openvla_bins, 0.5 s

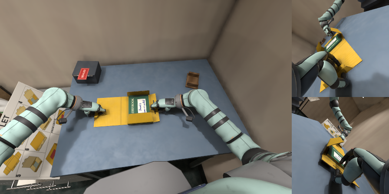R 49 68 676, -43 47 77, -89 -33 -30, 9, tips 15 23 92, 15 53 92, 5 36 62. L -233 89 674, 7 55 83, -97 22 -7, 12, tips 14 -21 91, 14 -55 92, 4 -37 62. Base. Head -17 50. Camera 1391, 3 -57 -82

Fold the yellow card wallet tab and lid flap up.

124 126 124 128 128 128 15 126 122 131 128 128 128 128 128 128 128 128 128 128 128 128 14 128 127 127 128 128 128 128 128 128 128 128 128 128 128
